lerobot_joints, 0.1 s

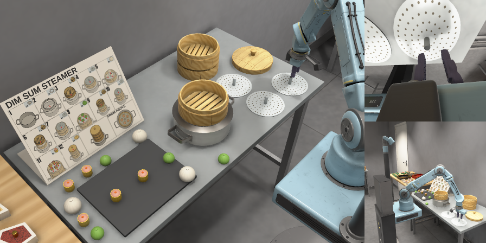R joints 38 50 -2 101 -5 33 -61, 466 -336 64, 1 0 -100, 17 -99 0, 30. Torso joints 535. Base. Camera -120 917 1085, 49 -51 -70, -72 -70 1
{"j1.pos": 38.2, "j2.pos": 49.7, "j3.pos": -2.1, "j4.pos": 101.0, "j5.pos": -5.1, "j6.pos": 33.5, "j7.pos": -60.7, "grip.pos": 41, "t1.pos": 535.1, "forward.pos": 0.0, "left.pos": 0.0, "turn_left.pos": 0.0}

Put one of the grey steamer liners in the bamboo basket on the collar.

{"j1.pos": 37.6, "j2.pos": 52.6, "j3.pos": -1.9, "j4.pos": 99.9, "j5.pos": -4.5, "j6.pos": 31.5, "j7.pos": -59.7, "grip.pos": 41, "t1.pos": 535.0, "forward.pos": 0.0, "left.pos": 0.0, "turn_left.pos": 0.0}
